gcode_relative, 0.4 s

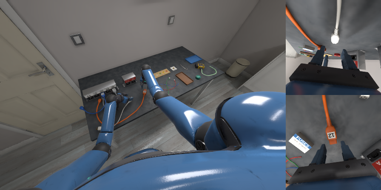R 690 -237 61, 0 0 -100, 49 87 0, 48. L 616 -57 66, 43 -58 -69, 80 60 0, 54. Camera 100 -23 779, 57 -18 -80, -31 -95 0

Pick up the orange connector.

T1 G91 G1 X1.3 Y-1.7 Z-33.9 A0.0 B0.0 C0.0 S46.0
T2 G91 G1 X1.1 Y-1.5 Z-33.9 A-0.1 B-0.2 C4.4 S44.1
